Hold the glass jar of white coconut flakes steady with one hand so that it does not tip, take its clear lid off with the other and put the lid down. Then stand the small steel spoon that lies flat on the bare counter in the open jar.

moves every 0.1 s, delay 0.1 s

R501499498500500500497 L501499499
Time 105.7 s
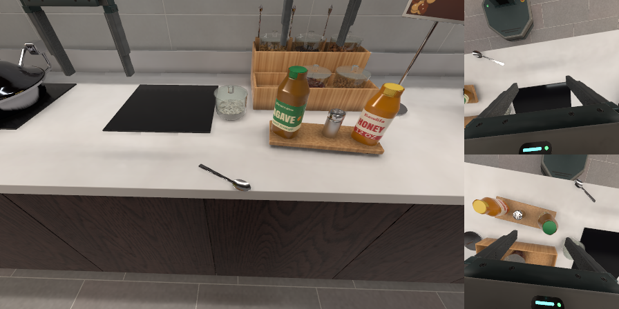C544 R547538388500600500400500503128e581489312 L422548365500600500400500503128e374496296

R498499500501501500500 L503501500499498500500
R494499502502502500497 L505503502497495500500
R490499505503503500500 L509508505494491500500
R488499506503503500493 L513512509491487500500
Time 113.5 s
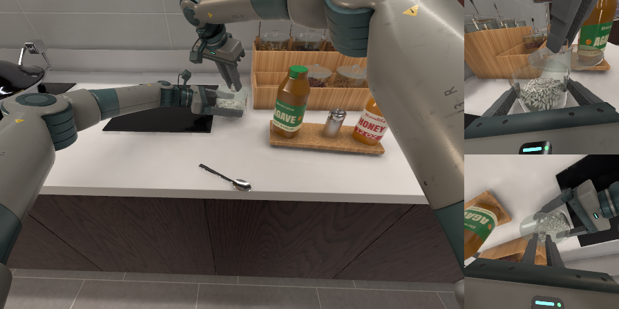C544 R501577406531588536425500566020e545504324 L503600422594528522523500403118e401560334

R515518441499521500500e510486494
R513533452499520500500e503498500
R508547468499517500500e496515508
R505554482499513501500e492525513 L500499499
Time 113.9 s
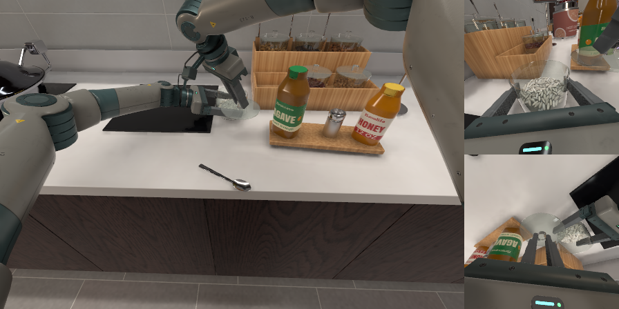C544 R506585387539588528442499582020e547501322 L503601422593528522523500403118e402560334

R502553492499510500500
R502543496500507500500
R501530498
R501518498 L501498498
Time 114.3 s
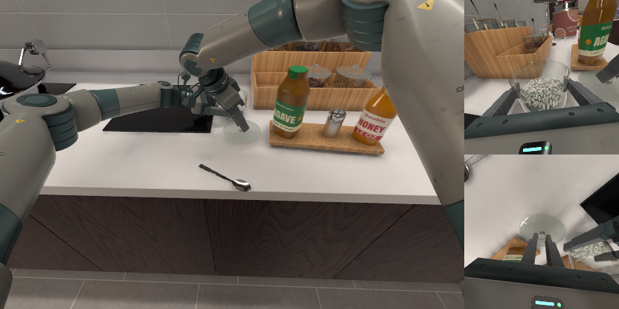C544 R507602384542588522452501588020e544509326 L503601422594528522523500403118e402560334

R501508499
hold
hold
hold
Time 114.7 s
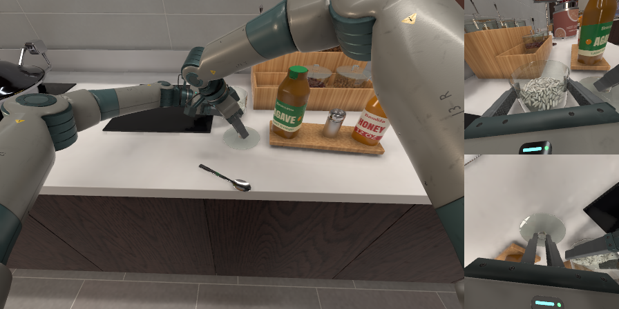C544 R507605384542588522453500588020e544511327 L503601422593528522523500403118e401560334

hold
hold
R501499498500500500530 L501498498500500500510
hold
hold
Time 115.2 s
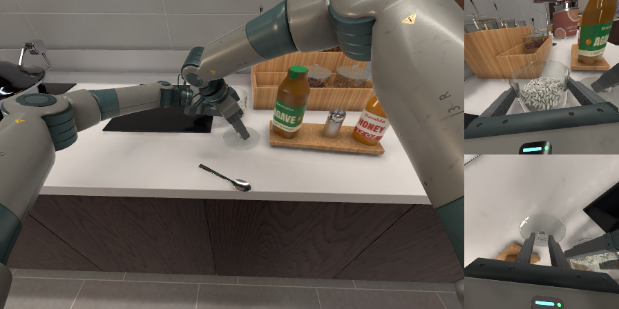C544 R507605384542588522453500588050e544511327 L503600422594528522523500403128e401560334

R501499499
R501494499 L496499498
R501485499 L488496496
R499475496500502501500 L475492493
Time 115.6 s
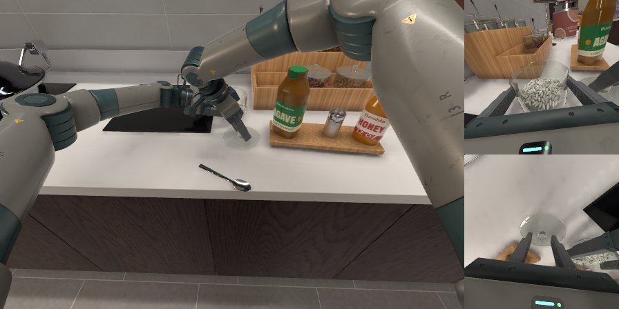C544 R507604384542588522453500588050e544510326 L501600422594528522523500403128e400560333

R496469489499507503500 L460486489
R492472480498513504500 L449483486
R488483473498518506500 L441481485
R486495470498522506500 L440480484e461489480
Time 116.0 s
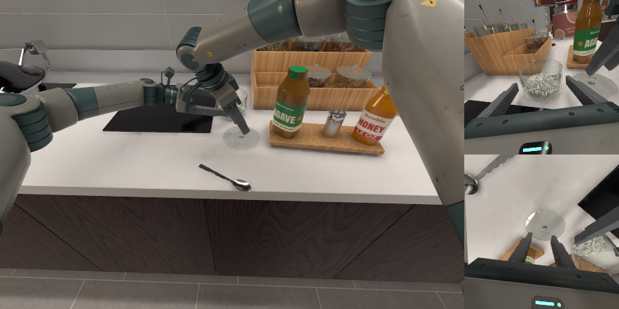C544 R504595379540590516464500593050e545506325 L486595418593528522523500403128e387556328

R485501469498523507500 L442482485e465488478
R485502468498523507500 L450484486e472490482
R485502467499523508500 L462487489500500500500e480494487
R485502468499523508500 L476491492e489498493
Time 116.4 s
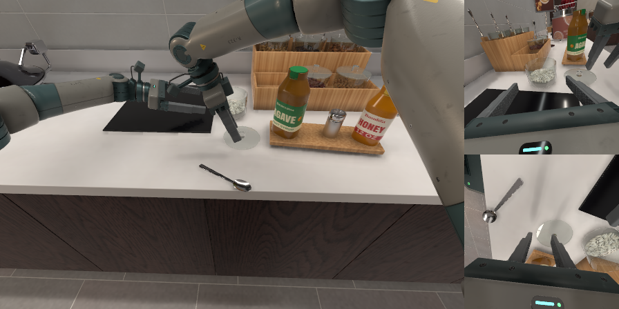C544 R499596369536593504490500600050e545505324 L468590414593528522523500403128e376553320

R484503468500523508500 L488494495
R484503469500523508500e501496498 L496497498
R484503469501523507500
R484502470501523507500
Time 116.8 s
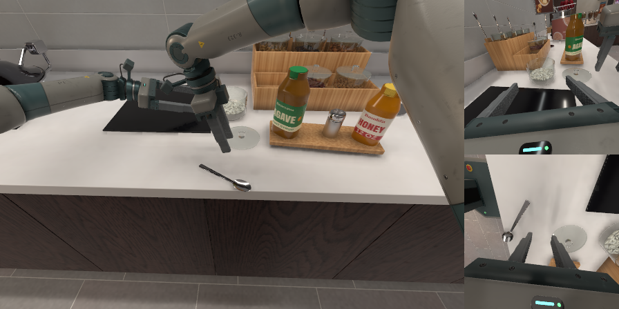C544 R493597359527596496517499598050e546503323 L464589413593528522523500403128e374552319

R483502469502523508500
R483502470502522508500
R484502471502521507500
R487502475502519506500
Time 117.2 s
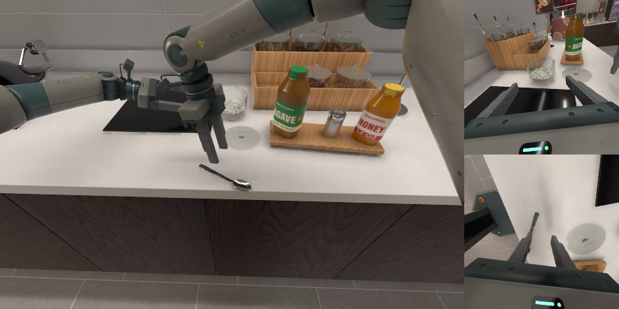C544 R487598349517598493543499590050e548499321 L464589413593528522523500403128e374552319

R490501481502515504500
R494501487501510503500
R497500493
R499499496500502501500
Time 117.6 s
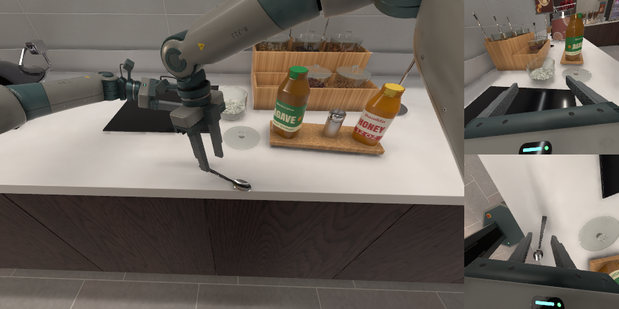C544 R484599344512599492555500583050e548497320 L464589413593528522523500403128e374552319

hold
R501499499
hold
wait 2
R501499500
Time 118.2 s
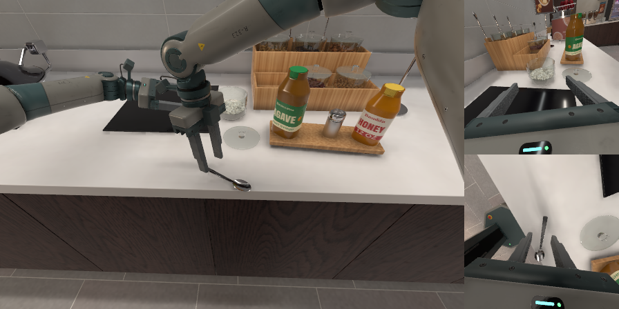C544 R484599344512599492556500583050e548496320 L464589413593528522523500403128e374552319

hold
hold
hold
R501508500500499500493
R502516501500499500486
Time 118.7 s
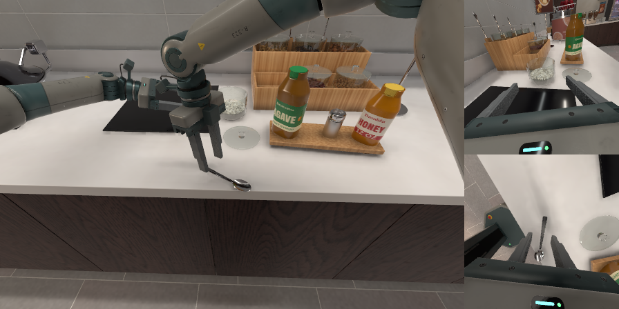C544 R484599344512599492555500583043e548497320 L464589413593528522523500403128e374552319

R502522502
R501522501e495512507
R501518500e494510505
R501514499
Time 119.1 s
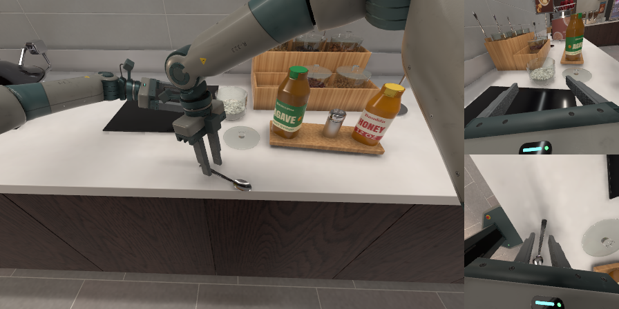C544 R484607345512599492555500584036e547501322 L464589413593528522523500403128e374552319

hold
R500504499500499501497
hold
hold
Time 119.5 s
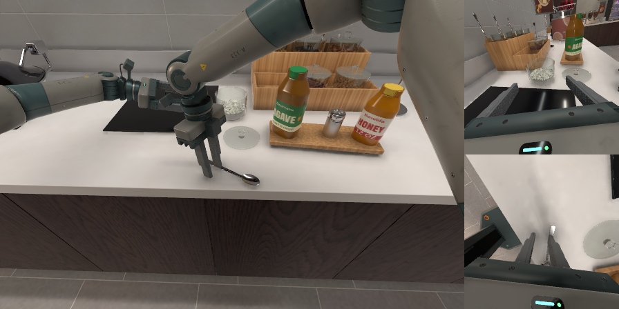C543 R484608345512599493554500584034e546501322 L464589414593528522523500403128e374552319

hold
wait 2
R500497499
R502492500499500500505
R509490505500499500500
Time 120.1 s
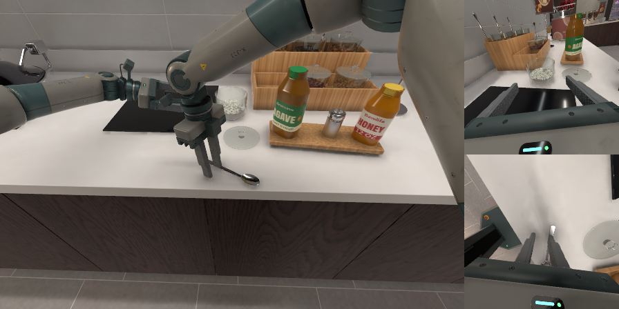C544 R484607345512599492554500584033e546501322 L464589414593528522523500403128e374552319

R516491509500498500503
R517499510500497501500
R513506507
R507511504 L501499499
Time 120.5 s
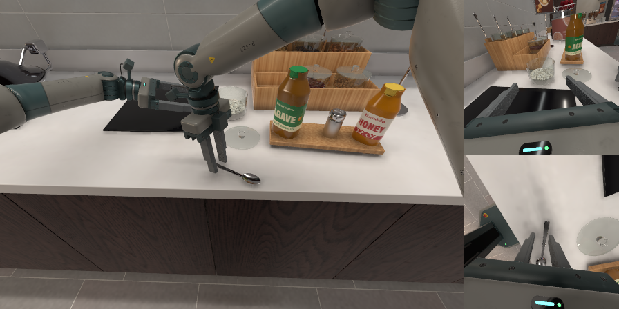C544 R489606348512599493552500585036e551501323 L464589413593528522523500403128e374552319

R503510501
R501506499
hold
R501502499500500500497
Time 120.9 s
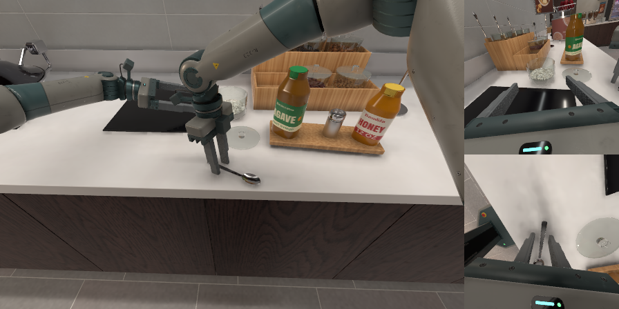C543 R489609349512599493552500585037e551502323 L464589413593528522523500403128e374552319

hold
hold
hold
hold
R501502499500500500467
